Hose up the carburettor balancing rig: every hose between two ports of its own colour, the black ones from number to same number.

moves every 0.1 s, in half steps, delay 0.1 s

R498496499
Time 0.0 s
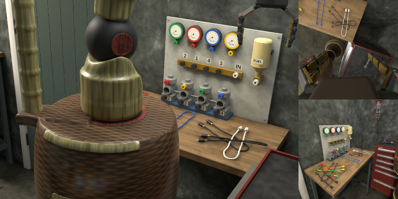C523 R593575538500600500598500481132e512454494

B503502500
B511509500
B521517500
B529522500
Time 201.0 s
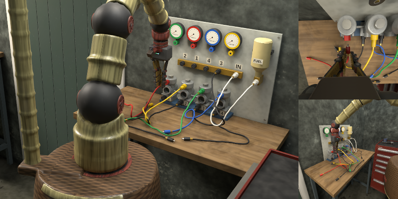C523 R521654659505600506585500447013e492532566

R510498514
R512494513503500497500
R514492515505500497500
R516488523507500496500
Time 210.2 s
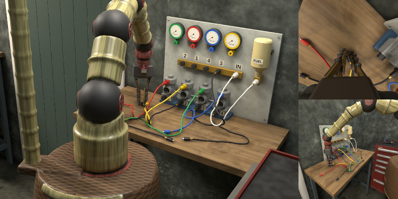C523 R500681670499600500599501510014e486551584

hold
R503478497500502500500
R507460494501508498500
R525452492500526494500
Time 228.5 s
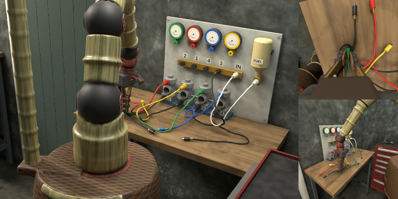C523 R480679641493600505566500575013e478533567

hold
hold
hold
hold
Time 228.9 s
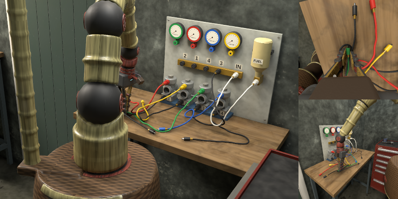C523 R480679641493600505566500575013e478533567

R501496498
R503490497
R509484494
R512478489
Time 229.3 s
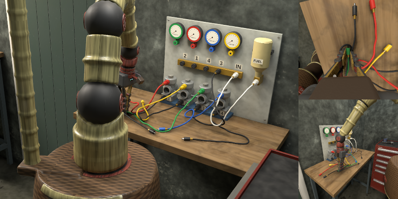C523 R481679641493600505566500575013e478532567

R510474489
R506470492
R503474495
R503480497
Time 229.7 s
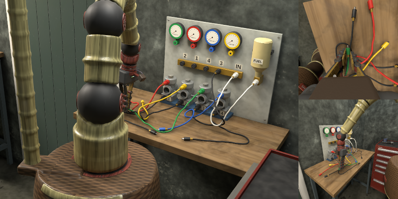C523 R482675640493600506565500576013e479529564

hold
R501494498
hold
hold
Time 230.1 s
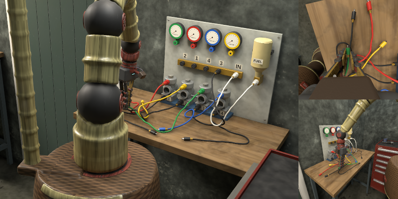C523 R482672640493600505565500576013e479528563

R501496498
hold
hold
hold
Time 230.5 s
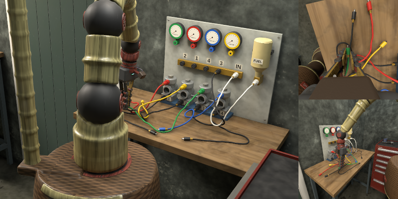C523 R482672640493600505565500576013e479528562

hold
hold
hold
hold
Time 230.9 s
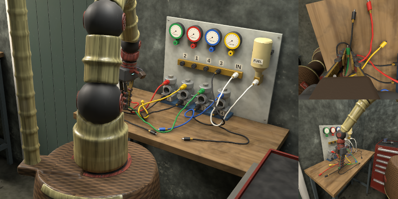C523 R482672640493600505565500576013e479528562

hold
hold
R499498513500506500500
R497500530499514498500
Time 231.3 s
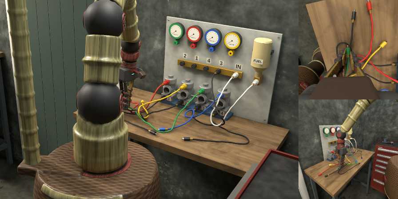C523 R482672640493600505565500576013e479528562

R497504546497526497500
R499508552497532497500
R503516551499532498500
R505522542499526498500
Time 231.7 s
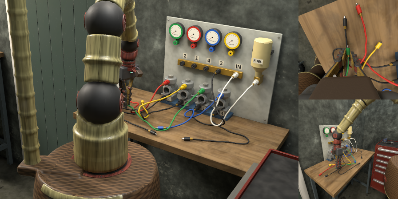C523 R482673647495600504574500567013e478533568

R505524526499516498500
R503520510
R502512499
hold
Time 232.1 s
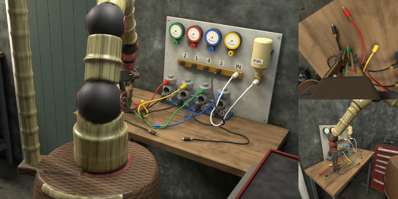C523 R482679654498600503584500555013e477538574

hold
hold
hold
R504498499
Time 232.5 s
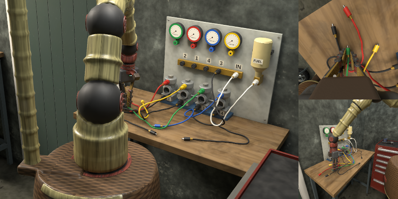C523 R482680654498600504584500555013e478539574

hold
hold
hold
hold
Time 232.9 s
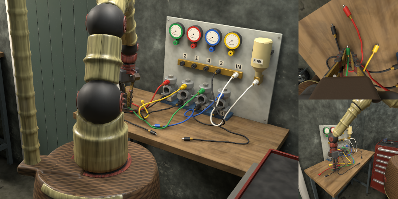C523 R482680655497600504584500555013e478539575

hold
hold
hold
hold
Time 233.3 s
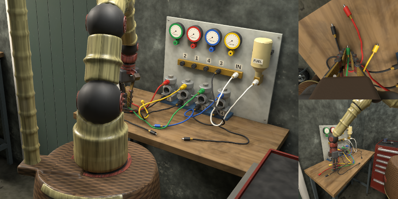C523 R482680655498600504584500555013e478539574

hold
hold
hold
hold
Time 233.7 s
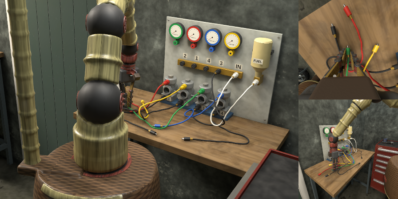C523 R482680655498600504584500555013e478539574

R501496498500500500511
hold
hold
hold
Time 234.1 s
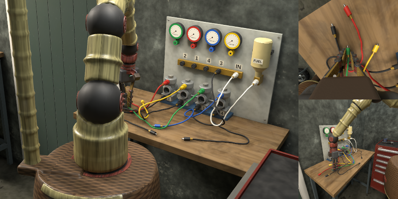C523 R482680655498600504584500555013e478539574

hold
hold
R499492498
R494476502
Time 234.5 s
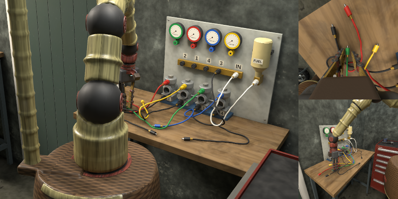C523 R482680655498600504584500555024e478539574

R481460507502498501500
R459456517507492504500
R440466524508486508506
R435476529510484508500
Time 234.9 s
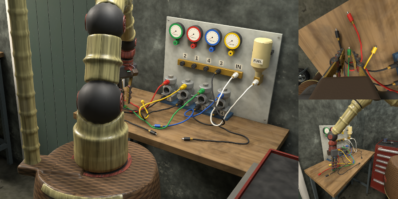C523 R478674656496600506582500557024e476536572

R443484527508486506500
R458488521505492505500
R472490511503496503500
hold
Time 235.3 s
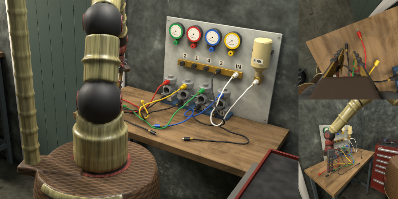C523 R467671662492599510577500564030e472536573

R498494499
R501496498
hold
hold
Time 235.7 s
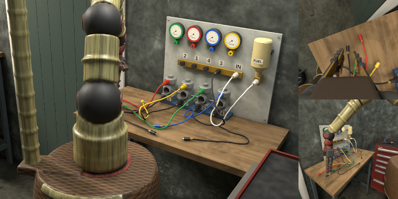C523 R465670663491599511577500564030e471536573

hold
R501520498495500497500
R501544496492500494500
R501552496493500496500
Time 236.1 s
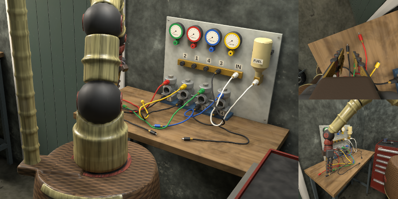C523 R465671663492599510577500564030e471536574

R501538496
R503516495
hold
R501494498
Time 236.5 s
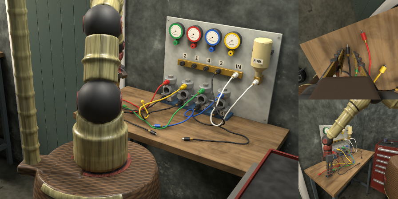C523 R465680663494600506577501564030e470542578

R499496498500500500470
hold
hold
hold
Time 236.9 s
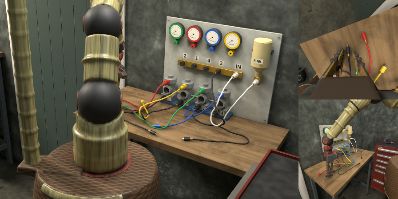C523 R465680662494600507577501564030e470542578

R503496497
hold
hold
hold
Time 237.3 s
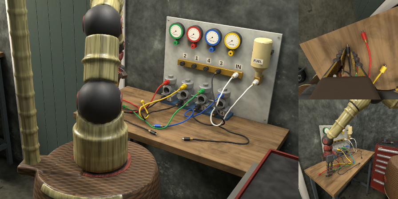C523 R465680662494600507577501564019e470542578

hold
hold
hold
hold
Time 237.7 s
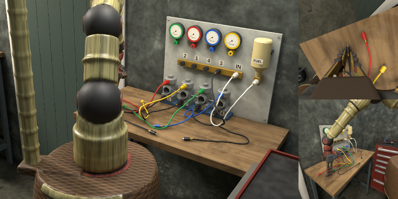C523 R465680662494600507577501564014e470542578

hold
hold
R502474493
R503450487500502500500
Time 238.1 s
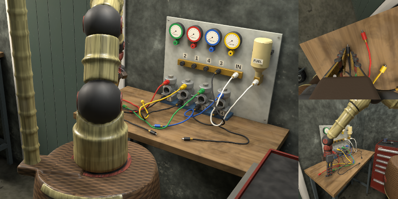C523 R465680662494600507577501564013e470542578

R503420472502508499500
R503408454500514500500
R503396439500522500500
R502392429500528500500
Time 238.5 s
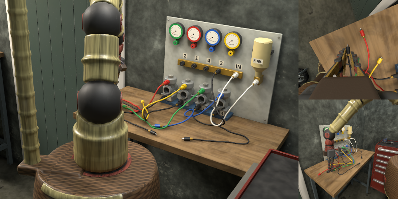C523 R465670659494600508579500562013e470532569

R504390427500532500500
R510388427500536500500
R526390433499540502500
R547394440499542502500
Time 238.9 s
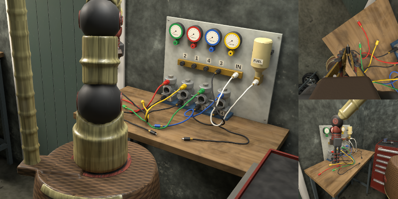C523 R465646644496599511591499542013e470517550

R575404456498544501500
R596416471500546500500
R611430488500546500500
R617442497500546500500
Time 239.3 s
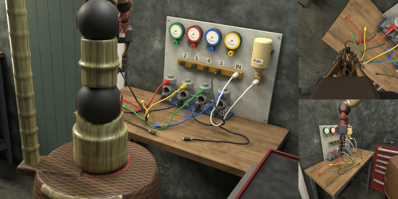C523 R478627634498599512599501514013e474508534

R623454505501546498500
R626464515501544498500
R623488530501542498500
R617512546501542498500
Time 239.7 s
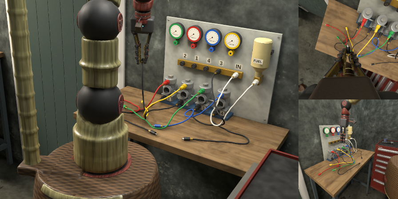C523 R502618635501599513598501483013e479507532

R604540560501538498500
R592556569501534498500
R581560574503530497500
R572554572503524497500
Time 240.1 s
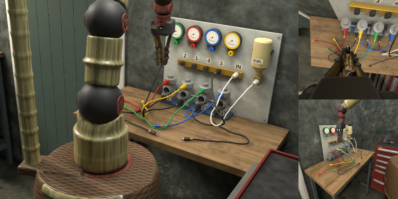C523 R523624646504599512591501458013e488514546

R558536564503516497500
R545520553
R531506540503504497500
R520502528
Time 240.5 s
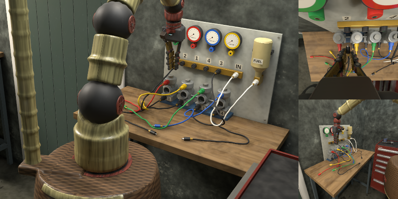C523 R534632659507599512585501447013e495524559

R511498518
R507496513
hold
R502498501
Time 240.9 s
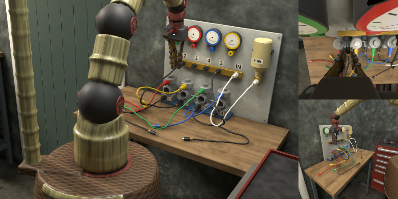C523 R538633664508599513584500446013e497527563

hold
hold
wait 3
R497496497
hold
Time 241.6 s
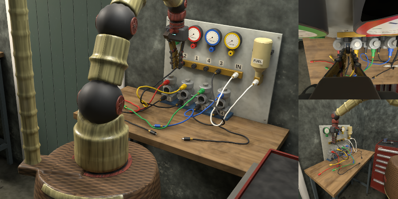C523 R539633665508599513584500446013e497528563

hold
hold
R501496504498500501500
R503496512
R506496515499502502500
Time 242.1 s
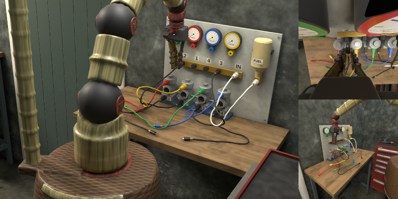C523 R538633665508599513584500446013e497528564

R508498514
R510494514502500499500
R513492519505498497500
R517492527507500494500
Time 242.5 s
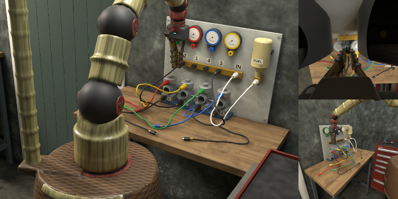C523 R539633667506599511584501446013e499530567

R518492530509500496500
R518492530
R521492534511498495500
hold
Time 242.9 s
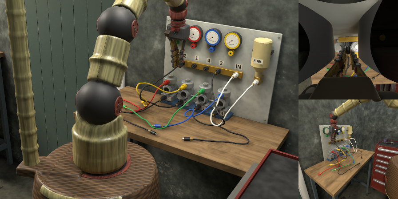C523 R540633668507599511584500445013e500533569

R520490530
hold
hold
hold
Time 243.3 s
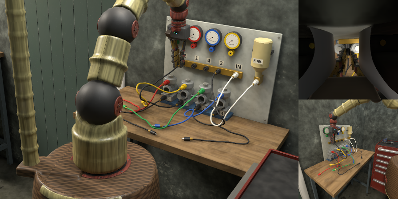C523 R541633670507599511584500446013e500534570

R511490518507500496500
R507492513506500498500
R504494507504500499500
R500494500502500499500
R500496500
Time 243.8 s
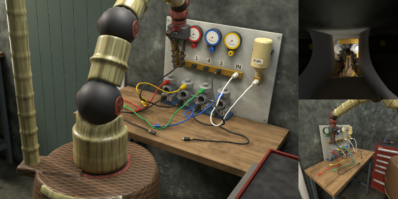C523 R541633670507599511584500446013e500533569

R499496498502500499510
R499496498502500499506
hold
hold
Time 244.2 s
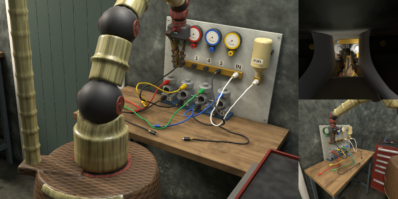C523 R541633670507599510584500445013e500532569

hold
hold
R498496494
R492498484
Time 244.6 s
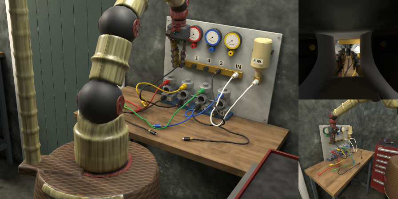C523 R541633670507599511584500446019e499532568

R485502473
R479504466
R479502468
R486502479
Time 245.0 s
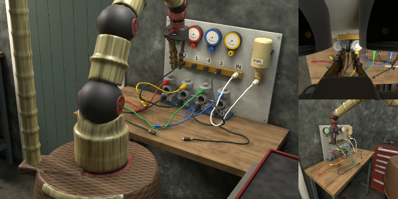C523 R538634666507599511584500446019e498529565

hold
hold
hold
hold
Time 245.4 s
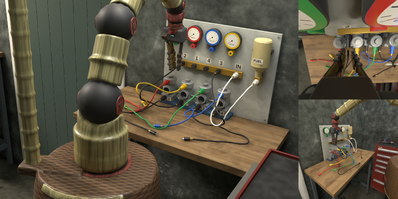C523 R537635664507599511584500446019e497528564

R499500496
R499506496500500500481
hold
hold
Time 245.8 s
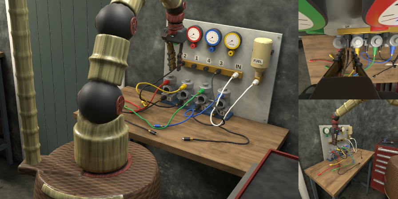C523 R537635664507599511584500446019e497528564

hold
hold
hold
hold
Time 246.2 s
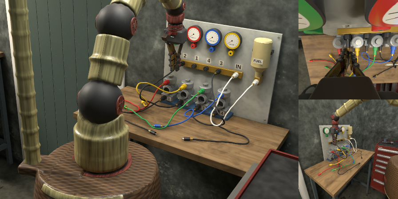C523 R537636664507599511584500446006e497528564

hold
hold
hold
hold
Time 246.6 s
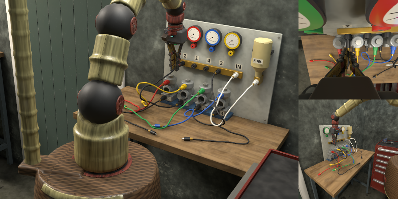C523 R537636664507599511584500446004e497528564

hold
R499490496
R501482498
R502482499502500499500
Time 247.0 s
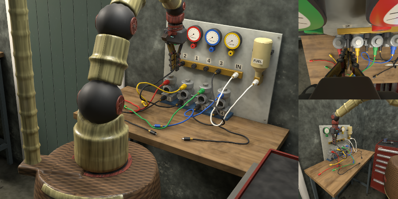C523 R537636664507599511584500446004e497528564

R505488505
R509492512505500497500
R516490521507500496500
R519488526507500496500
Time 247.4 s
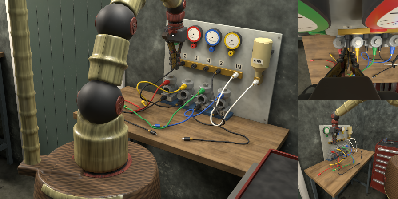C523 R537634664507599511584500446004e497528564

R522488529507502496500
R525490533509502496500
R527490534
R529490534511500493500
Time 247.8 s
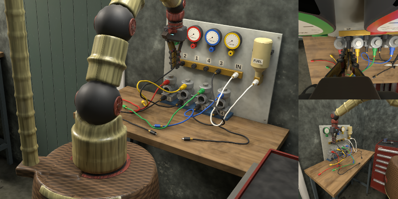C523 R537634665507599512584500446004e498530566

hold
hold
R531488533
R532488535
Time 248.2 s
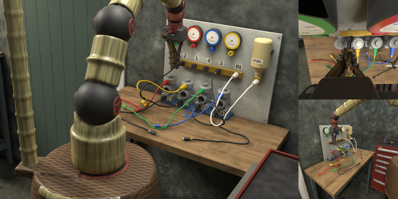C523 R537634665507599512585500447004e498531567

R532488537
hold
hold
hold
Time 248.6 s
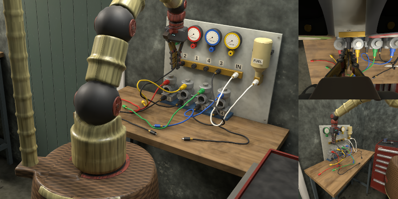C523 R538635666507599511585500447004e499532568

R525480533513502493500
hold
hold
R515484519507502496500
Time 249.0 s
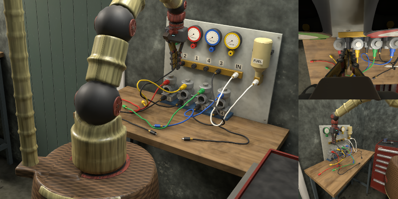C523 R538635666507599512585500447004e499531567

R505488503502502499500
R501490496500502500500
R497492488500502500500
hold
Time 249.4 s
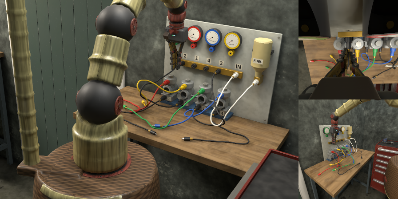C523 R538635666506599511584501446004e498530566

hold
R501492496
hold
hold
